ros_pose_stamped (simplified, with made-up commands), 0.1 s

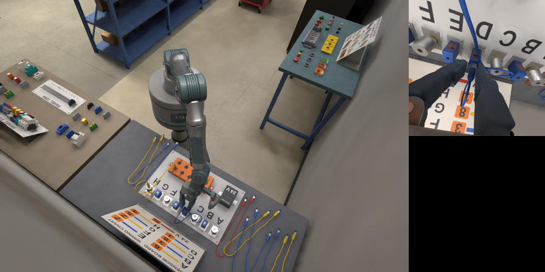R 691 -84 82, 30 -31 -90, 72 70 0, 22. Base. Camera 1019 -147 1254, -52 18 -84, 25 97 5
pose: {position: {x: 0.6908, y: -0.0842, z: 0.0819}, orientation: {x: 0.379, y: 0.898, z: -0.085, w: 0.204}}
gripper: {position: 0.0222}
base: {forward: 0.0000, left: 0.0000, turn_left: 0.000}

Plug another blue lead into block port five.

pose: {position: {x: 0.6859, y: -0.0777, z: 0.0997}, orientation: {x: 0.373, y: 0.901, z: -0.081, w: 0.205}}
base: {forward: 0.0001, left: -0.0002, turn_left: 0.000}
